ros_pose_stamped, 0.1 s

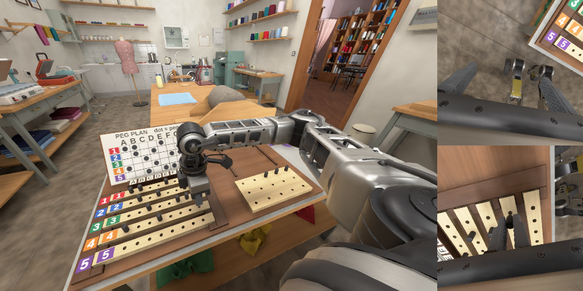R 375 -167 69, 0 0 -100, -97 26 0, 12. L 333 228 183, 0 0 -100, 0 -100 0, 110. Base. Head -36 33. Camera 112 -52 441, 68 -49 -55, -59 -81 0
right_pose: {position: {x: 0.3746, y: -0.1666, z: 0.0693}, orientation: {x: -0.608, y: 0.794, z: 0.001, w: 0.002}}
right_gripper: {position: 0.0122}
left_pose: {position: {x: 0.3330, y: 0.2283, z: 0.1828}, orientation: {x: 1.000, y: 0.000, z: 0.000, w: 0.000}}
left_gripper: {position: 0.1100}
base: {forward: 0.0000, left: 0.0000, turn_left: 0.000}
head: {pan: -0.628, tilt: 0.577}

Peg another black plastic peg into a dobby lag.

right_pose: {position: {x: 0.3744, y: -0.1666, z: 0.0607}, orientation: {x: -0.608, y: 0.794, z: 0.001, w: 0.001}}
right_gripper: {position: 0.0002}
